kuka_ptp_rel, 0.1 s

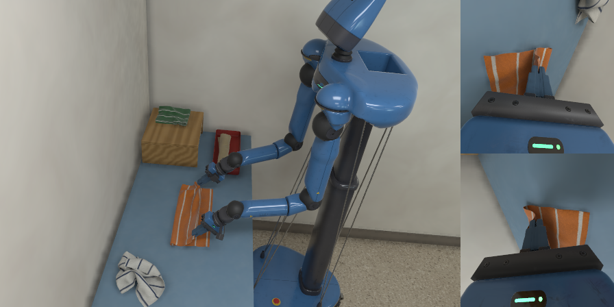R joints -24 -2 90 -23 -48 -56, 548 -76 898, 71 0 -70, -70 0 -71, 1. L joints 10 -8 96 10 -43 -104, 541 269 901, 72 0 -70, 70 0 72, 2. Torso joints 804. Base. Camera 471 1508 2245, -3 -81 -59, -100 -3 9

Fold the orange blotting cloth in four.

R: PTP_REL {A1 -0.47, A2 -1.01, A3 0.11, A4 -1.05, A5 1.03, A6 1.43}
R: GRIP(0.0)
L: PTP_REL {A1 0.46, A2 -1.19, A3 0.03, A4 1.25, A5 1.68, A6 -1.29}
L: GRIP(0.0)
